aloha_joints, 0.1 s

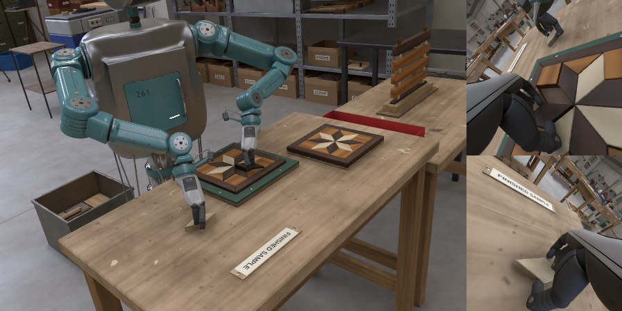R joints 82 12 -109 76 -139 67 -81, 572 -66 7, 0 0 -100, 97 -25 0, 30, tips 16 16 107, 16 78 108, 6 44 74. L joints 46 60 -71 124 33 -52 44, 407 186 26, -2 -4 -100, -88 47 0, 21, tips 17 -22 107, 17 -71 108, 6 -45 63. Torso joints 339. Base. Camera 1538 -382 687, -82 37 -43, 46 88 -12
[0.811, 1.042, -1.244, 2.162, 0.583, -0.908, 0.774, 0.22, 0.017, -0.022, 0.107, 0.017, -0.071, 0.108, 0.006, -0.045, 0.063, 1.432, 0.216, -1.895, 1.331, -2.432, 1.167, -1.410, 0.31, 0.016, 0.016, 0.107, 0.016, 0.078, 0.108, 0.006, 0.044, 0.074, 0.339, 0.000, 0.000, 0.000]

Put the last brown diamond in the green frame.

[0.812, 1.041, -1.244, 2.160, 0.584, -0.909, 0.773, 0.06, 0.017, -0.026, 0.105, 0.018, -0.065, 0.106, 0.006, -0.045, 0.063, 1.432, 0.216, -1.895, 1.330, -2.431, 1.166, -1.411, 0.31, 0.016, 0.017, 0.107, 0.016, 0.077, 0.108, 0.006, 0.044, 0.074, 0.339, 0.000, 0.000, 0.000]
